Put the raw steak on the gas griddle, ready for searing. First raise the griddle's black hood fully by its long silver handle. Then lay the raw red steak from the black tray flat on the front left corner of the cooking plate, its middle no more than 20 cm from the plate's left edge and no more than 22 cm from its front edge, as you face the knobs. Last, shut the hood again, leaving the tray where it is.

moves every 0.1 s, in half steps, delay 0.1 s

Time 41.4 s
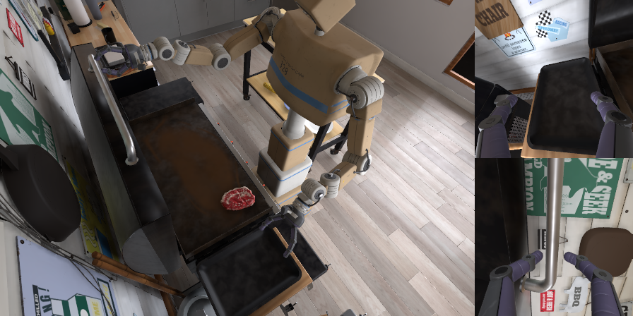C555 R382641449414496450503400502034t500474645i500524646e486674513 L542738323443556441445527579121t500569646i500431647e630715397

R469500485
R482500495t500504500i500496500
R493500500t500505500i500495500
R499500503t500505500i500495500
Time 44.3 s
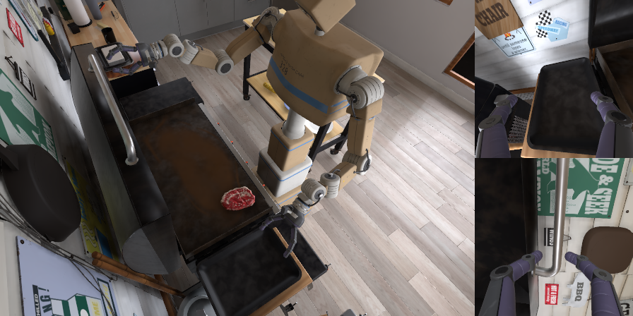C555 R392644455413501450499400499036t500473646i500526647e489683517 L542738323443556441445527579121t500569646i500431647e630715397

R492492498498500504500
R492492498498500504500
R492492498498500504500
R485492495498500504500
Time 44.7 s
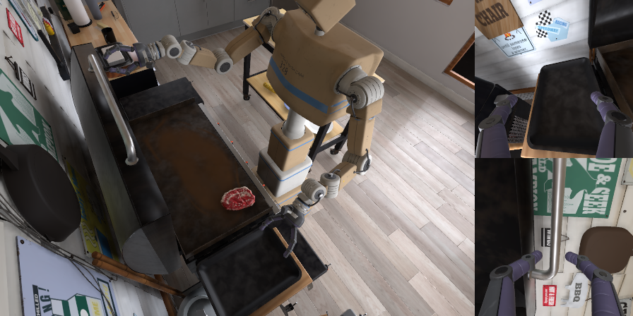C555 R390643453414498450502400501037t500473646i500526647e488681516 L542738323443556441445527579121t500569646i500431647e630715397

R469492485
R453494475
R448496471
R453496475
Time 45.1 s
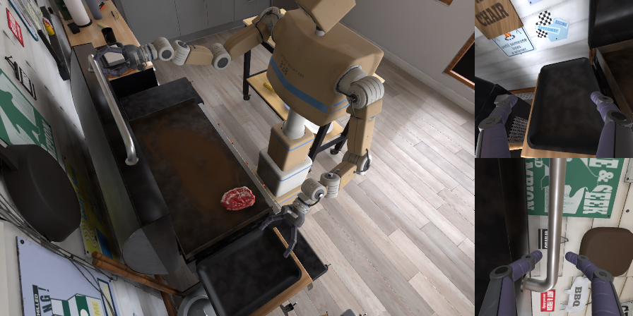C555 R382642449414496450503400502037t500473646i500526647e486673513 L542738323443556441445527579121t500569646i500431647e630715397

R465494482
R483494492
R496496500
hold
